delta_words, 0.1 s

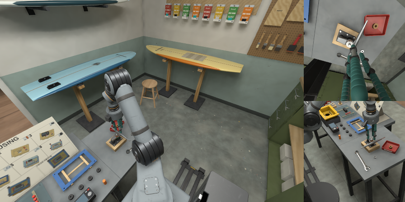R -231 719 575, 0 100 0, -52 0 86, 36. Base. Camera 853, 0 63 78, 100 0 0

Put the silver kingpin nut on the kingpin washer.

R right 38 down 8 away 24 ccw 12
